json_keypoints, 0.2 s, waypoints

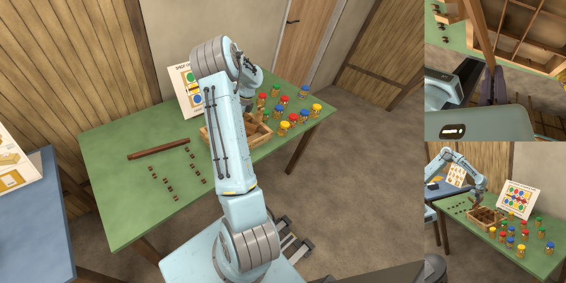R 460 -316 188, -5 21 -98, 40 -89 -21, 3. Base. Camera 5 140 751, 55 -38 -74, -57 -82 0
{"arm": {"points": [465.4, -340.8, 305.4, 455.3, -305.9, 190.4, 464.5, -326.4, 185.7]}, "base": [0.0, 0.0, 0.000]}

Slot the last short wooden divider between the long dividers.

{"arm": {"points": [475.7, -394.1, 289.0, 470.1, -356.7, 174.7, 474.6, -375.6, 170.0]}}
